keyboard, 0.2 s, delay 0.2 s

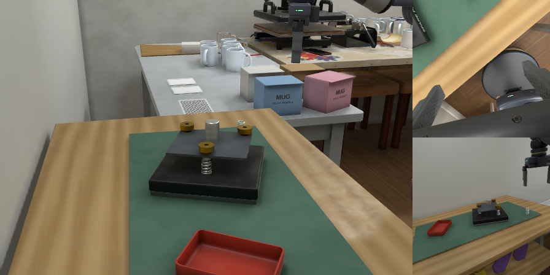R 223 200 1063, 0 100 0, 23 0 97, 110. Base. Camera 444, 0 37 93, 100 0 0

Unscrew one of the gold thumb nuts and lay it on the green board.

> a1 f1 s1 B 22 48 1.1
